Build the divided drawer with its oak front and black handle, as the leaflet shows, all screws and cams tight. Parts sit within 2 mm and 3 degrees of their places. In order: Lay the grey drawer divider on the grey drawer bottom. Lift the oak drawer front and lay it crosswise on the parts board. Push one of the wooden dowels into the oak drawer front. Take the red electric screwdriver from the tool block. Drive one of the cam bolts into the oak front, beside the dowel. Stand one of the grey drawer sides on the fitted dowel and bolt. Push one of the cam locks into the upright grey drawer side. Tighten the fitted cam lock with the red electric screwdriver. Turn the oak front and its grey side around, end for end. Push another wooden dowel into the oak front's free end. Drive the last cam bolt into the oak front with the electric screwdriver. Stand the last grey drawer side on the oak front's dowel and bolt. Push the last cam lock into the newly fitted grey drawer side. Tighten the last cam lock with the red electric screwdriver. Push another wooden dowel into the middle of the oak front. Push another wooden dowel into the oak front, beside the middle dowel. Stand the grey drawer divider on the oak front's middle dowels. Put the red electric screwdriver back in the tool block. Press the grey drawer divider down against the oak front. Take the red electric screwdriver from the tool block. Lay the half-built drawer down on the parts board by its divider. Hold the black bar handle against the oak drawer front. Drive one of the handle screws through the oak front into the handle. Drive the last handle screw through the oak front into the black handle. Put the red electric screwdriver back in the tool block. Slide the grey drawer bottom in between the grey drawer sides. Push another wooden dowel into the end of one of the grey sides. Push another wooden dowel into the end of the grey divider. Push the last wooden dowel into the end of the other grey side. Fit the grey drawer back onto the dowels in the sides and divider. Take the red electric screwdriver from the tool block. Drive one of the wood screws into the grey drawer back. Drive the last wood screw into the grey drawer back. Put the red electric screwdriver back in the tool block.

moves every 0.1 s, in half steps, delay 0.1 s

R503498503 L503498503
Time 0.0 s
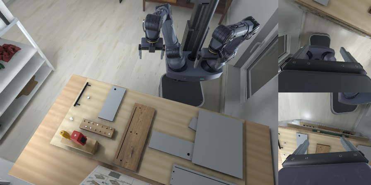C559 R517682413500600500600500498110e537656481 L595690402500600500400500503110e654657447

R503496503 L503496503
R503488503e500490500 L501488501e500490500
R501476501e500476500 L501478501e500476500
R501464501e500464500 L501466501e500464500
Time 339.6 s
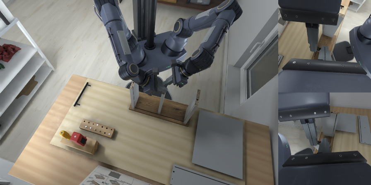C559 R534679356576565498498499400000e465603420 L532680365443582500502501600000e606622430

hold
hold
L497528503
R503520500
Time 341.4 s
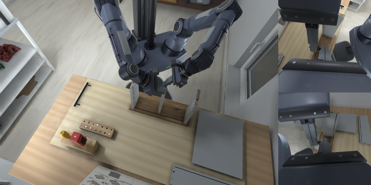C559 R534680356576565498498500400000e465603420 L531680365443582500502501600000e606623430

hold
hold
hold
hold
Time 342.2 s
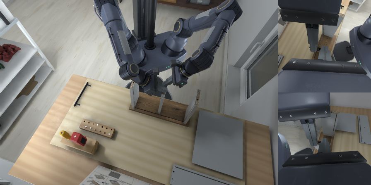C559 R534680356576565497497499400000e465603420 L531680365443582500502501600000e606623430

hold
hold
hold
R501520501
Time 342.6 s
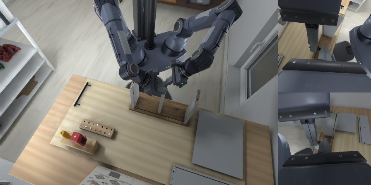C559 R534680356576565497497499400000e465603420 L531680365443582500502501600000e606623430

hold
hold
R501518501 L500526503
L500524503
hold
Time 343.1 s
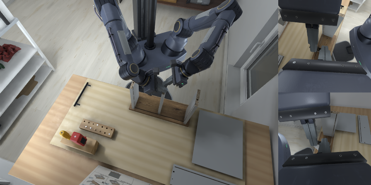C559 R534680356576565498498499400000e465603421 L531680365443582500502501600000e606623430

hold
hold
hold
hold
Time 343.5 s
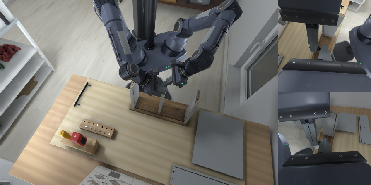C559 R534680356576565498498499400000e465603421 L531680365443582500502501600000e606623430

hold
hold
hold
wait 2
R501516501503500503500
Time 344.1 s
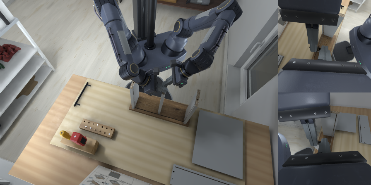C559 R534680356576565498498499400000e465603421 L531680365443582500502501600000e606623430

R500512500501500501500 L502518504
R497504500 L503510503503500500500
R497498503500500500500 L504504504
R497490503 L504496504
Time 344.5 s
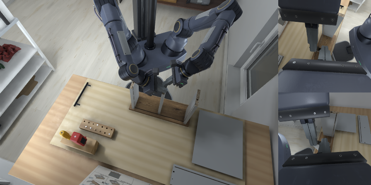C559 R534680356576565498497500400000e465603421 L531680365442582501503501600000e606623430

R500478503 L504484504
R499472504500500500500 L502474504
R499480504 L499480504
hold
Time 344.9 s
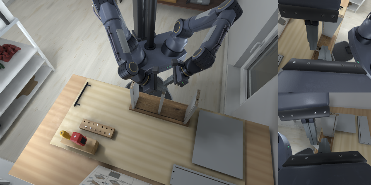C559 R533676356576565498497500400000e463603423 L532677365443582501502500600000e606622431

hold
L501500501
hold
hold
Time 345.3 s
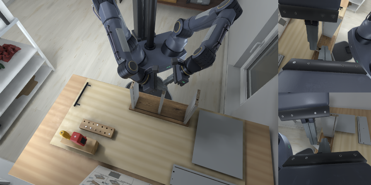C559 R533675356576565498497500400000e463603423 L532676365443582501502500600000e606622431

hold
hold
R500502503 L500502503
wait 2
L503500503
hold
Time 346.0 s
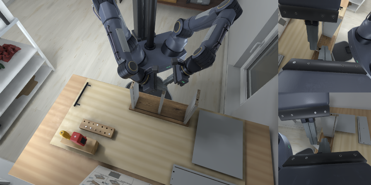C559 R533676356576565498497500400000e463603423 L532676365443582501502500600000e606622431

R500500503 L500500503
hold
hold
hold
hold
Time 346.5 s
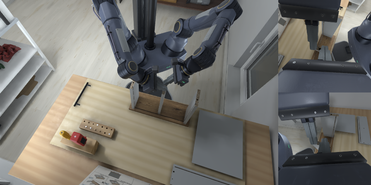C559 R533676356576565498497500400000e463603423 L532677365443582501502500600000e606622431

R497490503 L503492503
R492480503 L506482502
R485464502 L510466504
R476454497499496501540 L513458503
R460460488495492506540 L511462502
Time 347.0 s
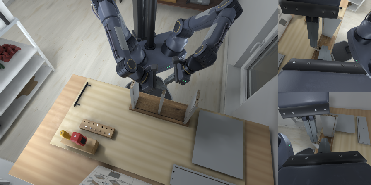C559 R532672356576565498497500400000e461603425 L533673365443582501502500600000e606621432

R445478478492486512540 L507474501
R432498469488478516540 L503488503
R421510462486472519540e532502464
R418516459486472519537
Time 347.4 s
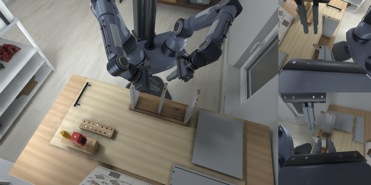C559 R520667351571570502508495400028e461603424 L535667365443582501502500600000e606620433

R417516458484472521500
R414518455483472522500
R414518455483470522500 L500498503
R415516457484472521500
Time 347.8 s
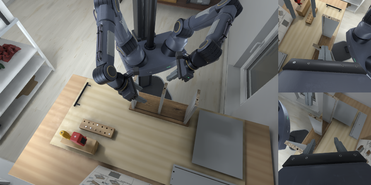C559 R502670342559581507529487405065e467605415 L535668365443582501502500600000e606620433

R414516455484472521500
R414516455484472521500
R418516457484472521500
R417514455483472522500
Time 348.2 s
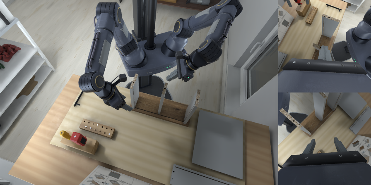C559 R484674333545589508550483415065e469609405 L535667365443582501502500600000e606620433

R415514454483472522500
R415514454484472521500
R415514454484472521500
R415514454483472522500
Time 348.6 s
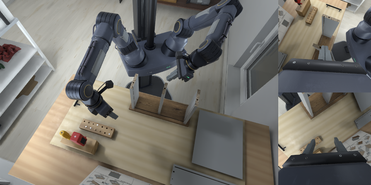C559 R466677323529596506569483430065e469614396 L535667365443582501502500600000e606620433

R415514454483472522500
R415512451483472522500
R416512452483472522500
R418512454484472521500
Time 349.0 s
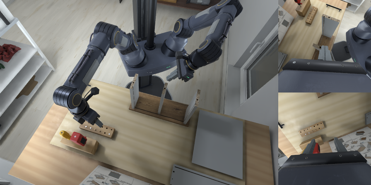C559 R448680313513599499584489447065e466621388 L535667365443582501502500600000e606620433

R419512452484474521500
R425516458486476519500
R441520467487480515500
R466528481492488509500
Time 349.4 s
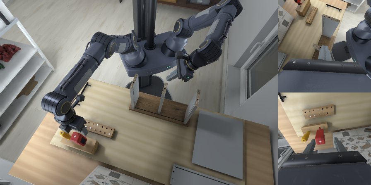C559 R431684304499600491594497465065e461628382 L535668365443582501502500600000e606620433

R487534494496496504500e505508491
R499526501e510502495 Le505508494
hold
hold
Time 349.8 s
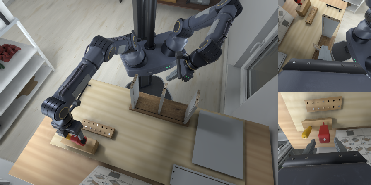C559 R426690301496599487596500471065e461630380 L535667365443582501502500600000e606620433

R500496503
hold
hold
hold
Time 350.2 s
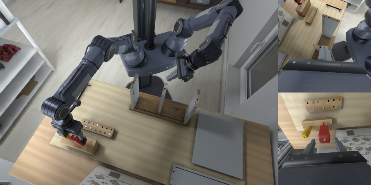C559 R426690301496599487595500470065e461630380 L535668365443582501502500600000e607620433

hold
R503496503 L503498503
hold
R503496503
L502498504
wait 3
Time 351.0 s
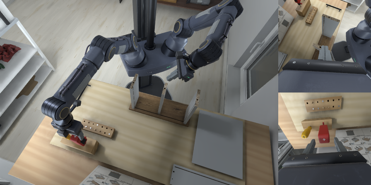C559 R426690301496599487595500470065e461630380 L535667365443582501502500600000e607620433

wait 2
R502510507
R502526513501498501500
R502540510504498501500
R502546504
R500554497
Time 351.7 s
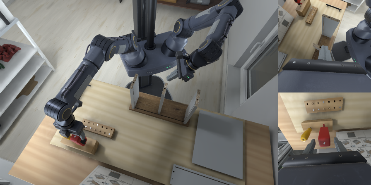C559 R426695302495599488596501471065e462630380 L535667365443582501502500600000e607620433

R500558497
R500554497
R497542497
R499532499
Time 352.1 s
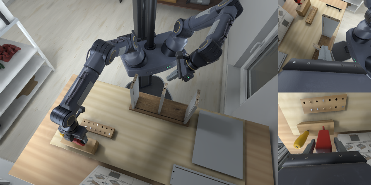C559 R426707301496599489596501471065e461634378 L535667365443582501502500600000e607620433

R500522500
R501510501
hold
hold
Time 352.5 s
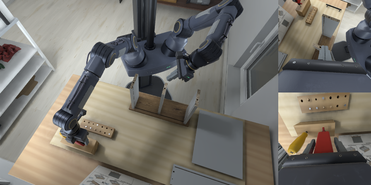C559 R425712300495599489596501471065e461636376 L535667365443582501502500600000e607620433

hold
R500496503500500500460
R500496503500500500460
R502498504500500500460
hold
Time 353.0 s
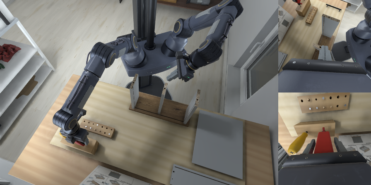C559 R425712300496599489596501471058e461636376 L535667365443582501502500600000e607620433

R500498503499500501460
R501498501500500500490
R501498501500500500490
R501498501499500499490
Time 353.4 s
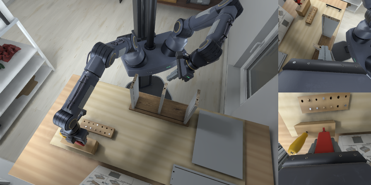C559 R425712301495599489596501471042e461636376 L535667365443582501502500600000e607620433

hold
hold
hold
hold
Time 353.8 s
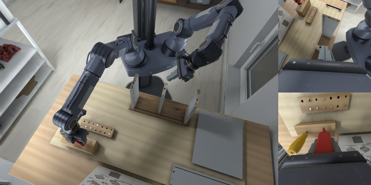C559 R425712301495599489596501471042e461636376 L535667365443582501502500600000e607620433

R503490503 L503504511494506498540
R503480503 L507510522488512492500
R503462503 L510514533482518487500
R503446503 L512516535478522483500
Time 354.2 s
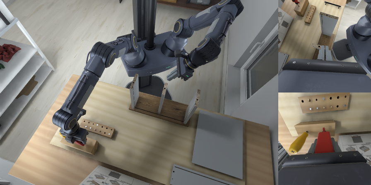C559 R425710301495599489596501471042e461635376 L536669367446584500508505600010e607620435

R503434503 L513518536476524482500
R501432501 L513518533475524483500
R501436501 L513518533476526484500
R502444504 L513520533476526484500
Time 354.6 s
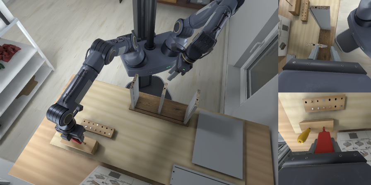C559 R425698300495599489596501471042e461633378 L538673374456589493526520594040e608616442

R502458504 L513520530476526484500
R500470503 L513520528475524483500
R500484503 L513522525475524483500
L511526521476526484500
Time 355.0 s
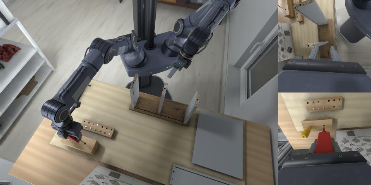C559 R425691300496599489596501471042e460632379 L541677379464592485546532583040e610613449

L511530518476526484500
L509532514476526484500
L508532509475524486500
L506534505475524486500
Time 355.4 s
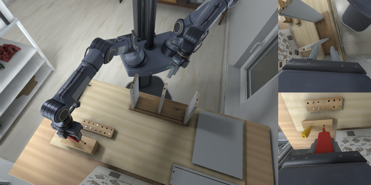C559 R425691301496599489596501471042e460632379 L543684382470592475564539567040e610611454

L506536502475524486500
L506538500475526486500
L506540500475526486500
L504540498475524486500
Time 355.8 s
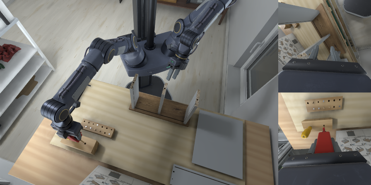C559 R425691300496599489596501471042e460632379 L544692381473589463578542546040e610610456

L503540497475524486500
L501540496474524485500
L501540496475524483500
L500538497475524483500
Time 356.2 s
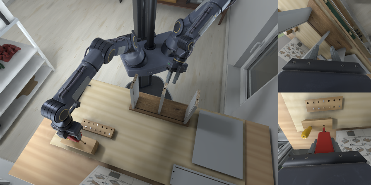C559 R425691300496599489596501471042e460632379 L544701380475584452588540524040e608610454

L499534499476520484500
L497534500478520486500
L497534500478520486500
L496536499476520484500e511528448
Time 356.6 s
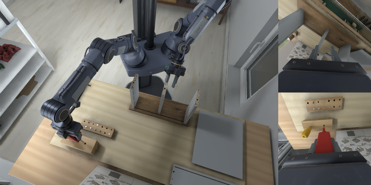C559 R425691301496599489596501471042e460632379 L543708379475578443594533504040e601608451

L491534498473520482500e527544433
L491532495472520480500
L488530495472520480500
L487528497472518480500
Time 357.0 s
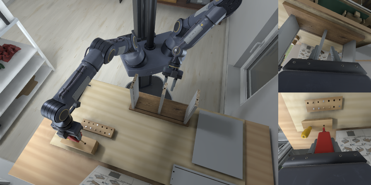C559 R425691300496599489596501471042e460632379 L542716378476570433597519485040e604615439

L487528497473518482500
L487528494475516483500
L488526487481512488500
L487528475488506492500
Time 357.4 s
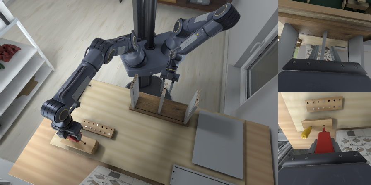C559 R425691300496599489596501471042e460632379 L538722377475560424596503471040e603625425

L493522475496502496500
L496512486
hold
hold
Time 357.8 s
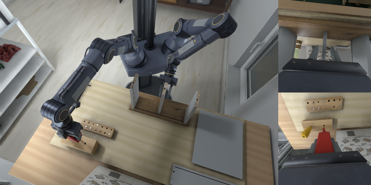C559 R425691300496599489596501471042e460632379 L537726372475558422595500469040e601631418

hold
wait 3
L498506493
L495512482
L494516476
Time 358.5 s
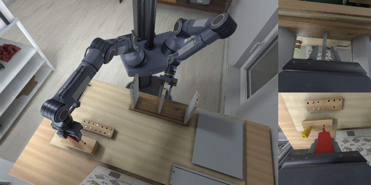C559 R425691301496599489596501471042e460632379 L536727371475558422595500469040e601632418

L493518475
L493520475
L491520474
L493520472
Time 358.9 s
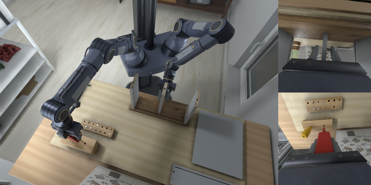C559 R425691300496599489596501471042e460632379 L535731365475558422595500469040e599636414

L493520475
L496512486
L498502496
L501498501
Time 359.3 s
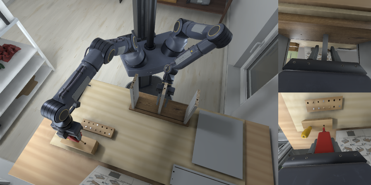C559 R425691300496599489596501471042e460632379 L533735361475558422595500469040e598640410

hold
L503498503500500500460
hold
L500498503
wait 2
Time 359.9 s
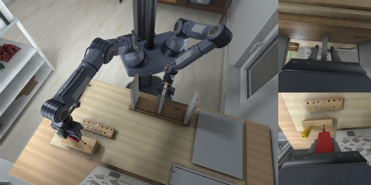C559 R425691300496599489596501471042e460632379 L533735360475558422595500469036e598640411

hold
hold
hold
hold
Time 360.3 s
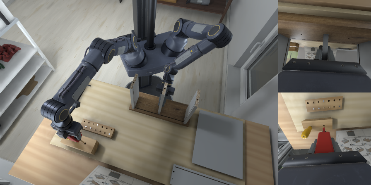C559 R425691300496599489596501471042e460632379 L533735361475558422595500469015e598640410

hold
hold
L503480503
L503462503
R502494504 L500442500
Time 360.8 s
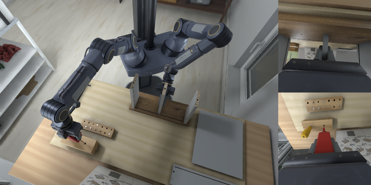C559 R425691300496599489596501471042e460632379 L533734361475559423595500469015e598640411

L497436500495500503500
L500438503493496505500
L504444501494490510500
L503450497493482517500
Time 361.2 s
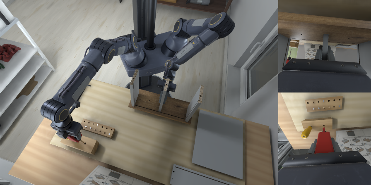C559 R425691300496599489596501471042e460632379 L533723360476558422596502472015e598631418

L504454493492476525500
L505458491490474526500
L505458491490474526500
L505458491490476526500
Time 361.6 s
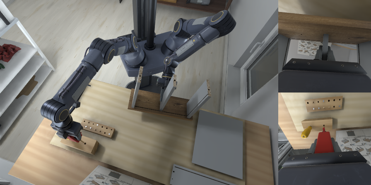C559 R425691300496599489596501471042e460632379 L534715358481551416598518489015e599629419

L508460491490476526500
L508460491490474526500
L507462493492474525500e502512491
L507462493490476523500e501516490
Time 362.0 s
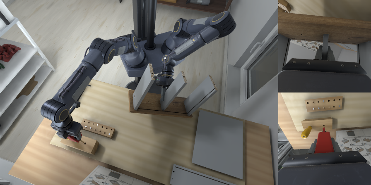C559 R425691300496599489596501471042e460632379 L535708356490544411593536507015e599630419

L511464491489476525500e502514491
L511464491489476525500e495508493
L509464492490476526500e494506495
L509466492490476526500e493508493
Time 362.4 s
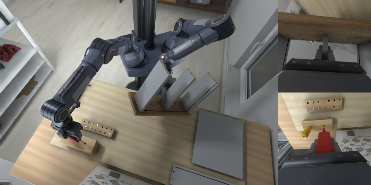C559 R425691300496599489596501471042e460632379 L537702353499538408582553522015e600632417

L509468492489476525500e492508491
L512470492489474525500e491510489
L511472494489476525500e491510489
L511472494489476525500e492510491
